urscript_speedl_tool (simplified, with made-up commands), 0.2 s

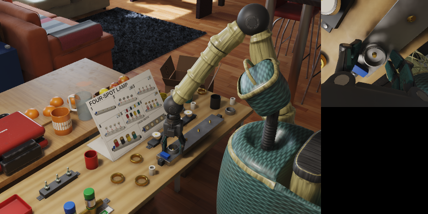R 50 1074 1338, 0 100 0, 97 0 -26, 70. Base. Camera 1120, 0 54 84, 100 1 0

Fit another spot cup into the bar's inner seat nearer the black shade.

speedl(in_tool([0.004, -0.001, -0.092, 0.00, 0.00, 0.00]), a=5)
rq_move(97)
set_base([0.000, 0.000, 0.00])
